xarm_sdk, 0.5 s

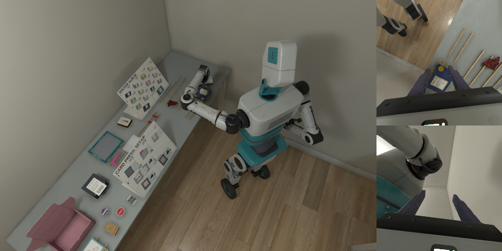R 117 -241 250, 41 18 89, 60 -79 -12, 90. L 524 147 128, 0 0 -100, 37 93 0, 60. Base. Camera -451 726 1487, 49 -21 -85, -48 -88 -6
right.set_servo_cartesian([117.0, -240.9, 250.1, -7.4, -25.6, -139.8])
right.set_gripper_position(596)
left.set_servo_cartesian([523.8, 147.3, 127.6, -179.8, 0.3, 158.5])
left.set_gripper_position(399)
base.move(0.0, 0.0, 0.0)

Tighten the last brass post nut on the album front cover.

right.set_servo_cartesian([117.0, -241.0, 250.0, -7.4, -25.6, -139.8])
left.set_servo_cartesian([508.4, 150.3, 177.4, -179.8, -0.2, 158.5])
base.move(0.2, 0.0, 0.0)
